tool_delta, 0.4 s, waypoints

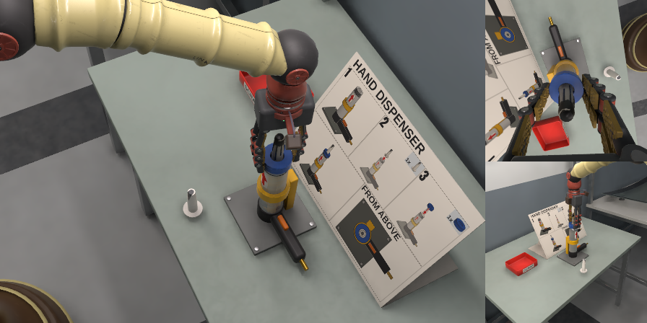R 90 1039 641, 0 100 0, -98 0 -18, 56. Camera 2041, 2 86 52, 100 -2 0

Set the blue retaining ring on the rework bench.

R498501499500500397491
